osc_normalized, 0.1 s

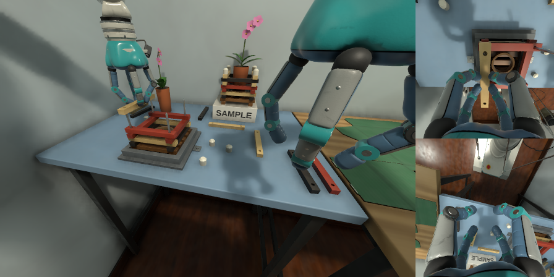R 301 -59 164, 1 0 -100, 50 86 1, 44, tips 0 -28 123, 28 0 123, 0 29 123, -28 0 123. L 474 272 134, 0 0 -100, 71 -70 0, 20, tips 0 17 122, 16 0 122, 0 -17 122, -17 0 123. Base. Head 12 33. Camera 164 19 246, 82 18 -54, 22 -98 0

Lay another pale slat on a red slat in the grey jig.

[0.000, 0.000, 0.000, 0.000, 0.000, 0.000, 0.31, 0.000, 0.000, 0.000, 0.000, 0.000, 0.000, 0.000, 0.000, 0.000, 0.000, 0.000, 0.000, -0.002, -0.001, -0.043, 0.000, 0.000, 0.000, 0.91, 0.000, 0.000, 0.000, 0.000, 0.000, 0.000, 0.000, 0.000, 0.000, 0.000, 0.000, 0.000, 0.000, 0.000, 0.000, 0.000, 0.000]
